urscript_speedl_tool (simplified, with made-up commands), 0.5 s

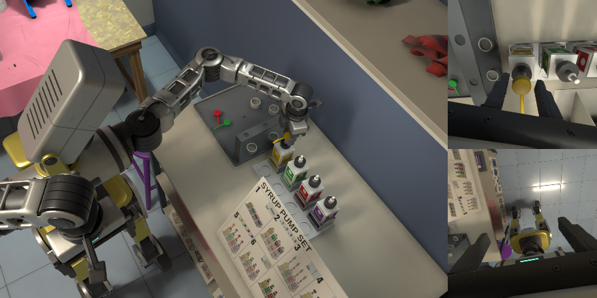R -191 716 233, 0 100 0, -79 0 -62, 110. L 260 1105 758, 0 100 0, 23 0 -97, 42. Base. Camera 1302, 3 84 54, 100 -4 0

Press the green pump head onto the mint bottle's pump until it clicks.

right: speedl(in_tool([0.000, 0.000, 0.000, 0.00, 0.00, 0.00]), a=5)
right: rq_move(0)
left: speedl(in_tool([-0.005, -0.007, -0.047, 0.00, -0.01, -0.01]), a=5)
left: rq_move(159)
set_base([0.000, 0.000, 0.000])
